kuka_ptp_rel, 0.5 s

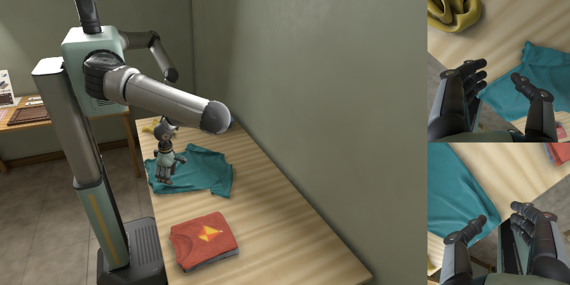R joints 77 39 -126 139 -66 -39 -47, 230 -186 146, 0 0 -100, -62 -78 0, 43, tips 0 -31 145, 23 29 147, 0 30 147, -23 30 147. L joints 82 51 -120 127 -62 -26 -57, 332 232 145, 1 0 -100, 78 -62 1, 43, tips 0 31 145, 23 -30 147, 0 -30 146, -23 -30 146. Torso joints 916. Base. Camera 134 -1022 897, 28 77 -57, 94 -34 0

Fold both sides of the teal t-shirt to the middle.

R: PTP_REL {A1 1.55, A2 12.22, A3 1.18, A4 -1.46, A5 3.23, A6 3.26, A7 -22.47}
R: GRIP(44.6)
L: PTP_REL {A1 2.59, A2 -0.53, A3 1.47, A4 -10.07, A5 0.96, A6 7.91, A7 -18.36}
L: GRIP(44.8)
SET_torso({t1 1.0})
